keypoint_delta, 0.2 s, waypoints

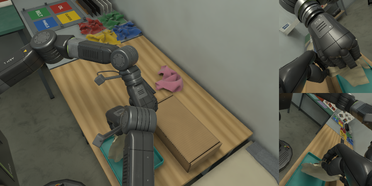R -75 627 371, -2 100 3, -54 -3 84, 0, tips 16 43 122, 21 58 126, 4 55 125, -13 50 122, -28 52 109. L 3 627 421, 3 100 -3, -54 4 84, 0, tips 16 -44 122, 20 -58 126, 4 -57 125, -13 -52 122, -28 -53 109. Base. Camera 841, 0 76 65, 100 0 0

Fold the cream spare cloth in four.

R496483507499500500500500500t502525487i499482492m501492496r500500500l500500500 L496483507499500500499500500t503476488i499518493m500508496r500499500l500500500 B500500500
